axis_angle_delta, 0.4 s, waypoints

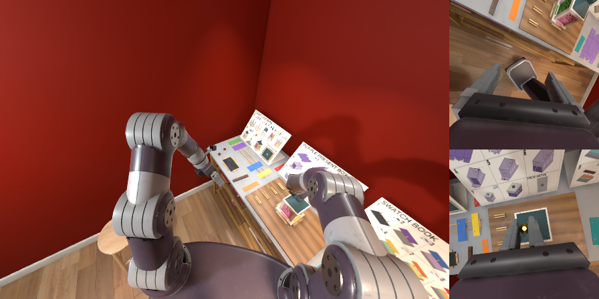R 489 -309 253, 38 -43 -82, -77 -64 -2, 21. L 429 135 345, 5 -41 -91, -63 -72 29, 94. Base. Camera 22 14 966, 70 12 -71, 18 -98 0

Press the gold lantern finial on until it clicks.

right position: -1.1 -1.3 -0.8; rotation: -0.83 0.43 -0.37 0.8; gripper: 0.0
left position: 0.1 0.0 0.0; rotation: 0.43 -0.87 0.23 0.1
base: 0.0 0.0 0.0
